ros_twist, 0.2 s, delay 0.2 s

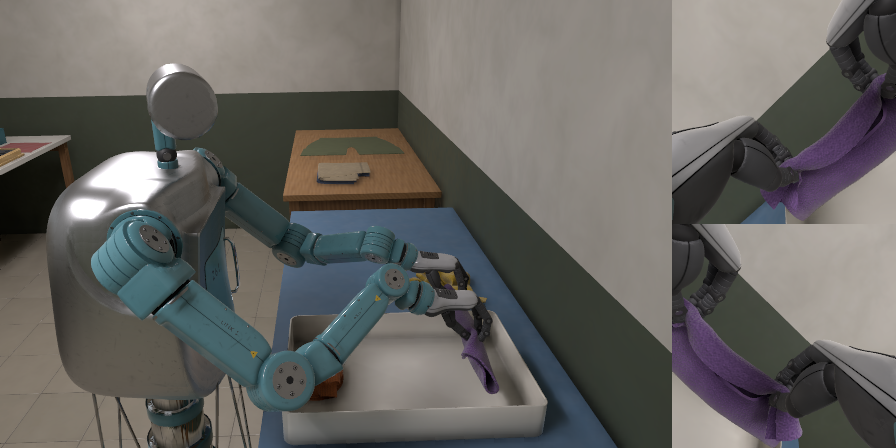R 650 -79 182, 46 0 -89, 89 0 46, 3, tips 15 36 124, 22 53 126, 4 55 126. L 651 81 181, 46 0 -89, -89 0 -46, 3, tips 15 -36 125, 21 -54 126, 5 -54 126. Base. Camera 353 -997 791, 2 93 -37, 100 -3 -2

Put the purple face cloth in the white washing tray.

right_twist: {linear: {x: -0.110, y: 0.002, z: -0.144}, angular: {x: 0.03, y: 0.25, z: 0.01}}
right_gripper: {position: 0.000}
right_thumb: {thumb_x: 0.000, thumb_y: 0.000, thumb_z: 0.000}
right_index: {index_x: 0.000, index_y: 0.000, index_z: 0.000}
right_middle: {middle_x: 0.000, middle_y: 0.000, middle_z: 0.000}
left_twist: {linear: {x: -0.113, y: 0.002, z: -0.145}, angular: {x: 0.03, y: 0.24, z: -0.01}}
left_gripper: {position: 0.000}
left_thumb: {thumb_x: 0.000, thumb_y: 0.000, thumb_z: 0.000}
left_index: {index_x: 0.000, index_y: 0.000, index_z: 0.000}
left_middle: {middle_x: 0.000, middle_y: 0.000, middle_z: 0.000}
cmd_vel: {linear: {x: 0.000, y: 0.000}, angular: {z: 0.00}}
